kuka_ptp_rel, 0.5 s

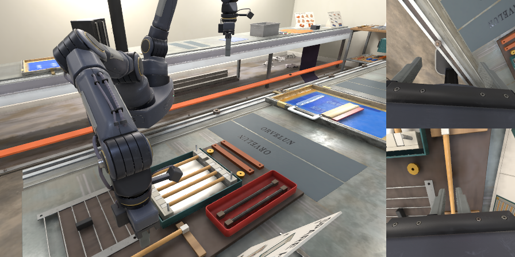R joints 83 51 36 53 -40 70 -92, 269 -735 87, -3 4 -100, 66 -75 -5, 19. L joints -33 27 -6 88 -16 76 33, 442 57 330, 0 0 -100, 0 -100 0, 110. Torso joints 589. Base. Camera 440 -1064 544, -13 87 -48, 99 13 -3

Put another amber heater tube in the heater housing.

R: PTP_REL {A1 -0.28, A2 4.35, A3 -1.84, A4 0.05, A5 -1.02, A6 -4.62, A7 0.41}
